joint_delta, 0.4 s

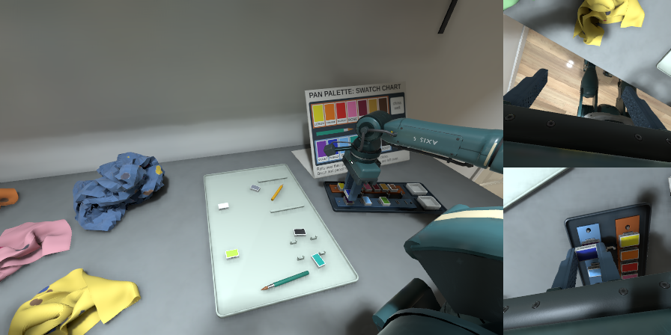R joints 83 90 -92 97 -91 82 -53, 363 -522 55, -1 0 -100, 87 -49 -1, 29. L joints -17 128 50 130 134 -85 61, 283 210 283, 0 0 -100, 0 -100 0, 110. Torso joints 336. Base. Head -30 36. Camera 105 -44 480, 70 -40 -59, -50 -87 0

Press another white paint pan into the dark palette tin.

R475518487461504463463490 B500500500
